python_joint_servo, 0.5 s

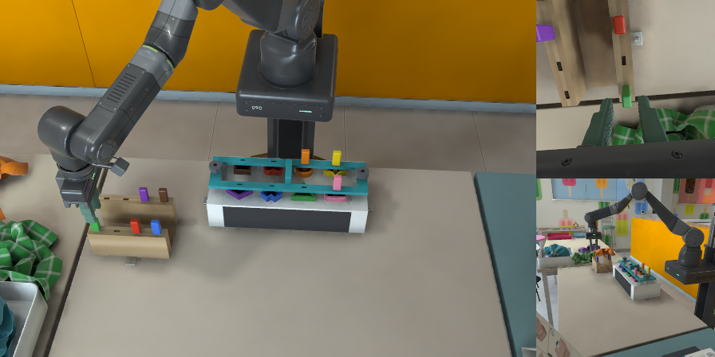R joints 26 59 49 0 72 61, 639 -349 144, 0 0 -100, 100 5 0, 27. Torso joints 488. Base. Camera 1396 104 1125, -67 -8 -74, -11 99 0
arm.servo_j([0.445, 1.038, 0.854, -0.002, 1.249, 1.073])
arm.gripper.move(0.027)
torso.move(0.488)
base.move(0.000, 0.000, 0.000)

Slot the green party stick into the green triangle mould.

arm.servo_j([0.452, 1.076, 0.856, -0.002, 1.209, 1.066])
